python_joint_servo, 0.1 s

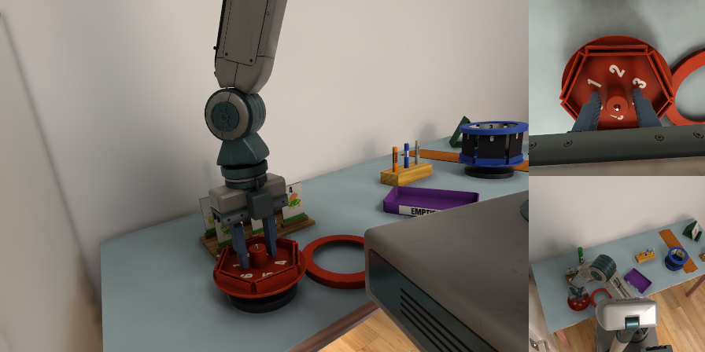R joints -48 35 4 124 -7 21 42, 316 320 64, 0 0 -100, 27 -96 0, 41. Torso joints 522. Camera -104 379 311, 94 -20 -27, -24 -96 -12
arm.servo_j([-0.837, 0.617, 0.072, 2.163, -0.120, 0.368, 0.731])
arm.gripper.move(0.041)
torso.move(0.522)

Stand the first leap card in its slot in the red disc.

arm.servo_j([-0.834, 0.587, 0.077, 2.169, -0.116, 0.391, 0.729])
